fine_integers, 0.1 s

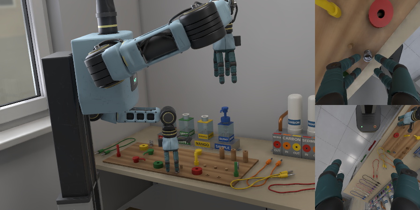R 411 -18 1256, 0 0 -100, 0 100 0, 112, tips 19 -66 131, 19 66 131, -19 66 131, -19 -66 131. L 216 273 839, -1 0 -100, 3 -100 0, 30, tips 19 23 131, 19 -23 131, -19 -23 131, -19 23 131. Base. Camera 234 -1265 1482, -4 97 -24, 100 2 -8
41115,-1793,125648,-8,-31395,23,11170,1857,-6585,13116,1857,6570,13121,-1857,6570,13121,-1857,-6569,13122,21577,27332,83898,31408,401,-86,2974,1852,2299,13130,1857,-2295,13124,-1857,-2284,13130,-1857,2331,13086,0,0,0

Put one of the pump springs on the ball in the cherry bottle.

41100,-1827,125657,-6,-31387,41,11170,1857,-6583,13116,1857,6567,13123,-1857,6567,13123,-1857,-6567,13123,21582,27288,83740,31413,404,-54,2822,1852,2009,13132,1857,-2041,13127,-1857,-1980,13133,-1857,2136,13083,-6,-1,3
